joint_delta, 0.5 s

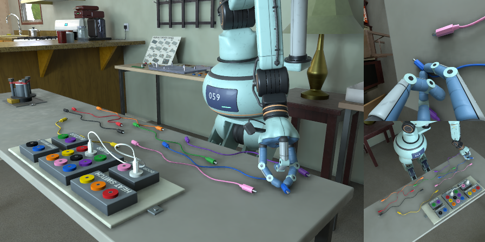R joints -47 54 114 11 -29 168, 347 417 725, 40 41 -82, -57 -59 -57, 15, tips 0 28 101, 9 2 145, -8 2 145. Torso joints 271. Base. Camera 977 730 1068, -67 -68 -28, -71 70 -1

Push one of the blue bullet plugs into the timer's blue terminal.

R489398573603481291485t500500500i488499494m513498493 B500500500
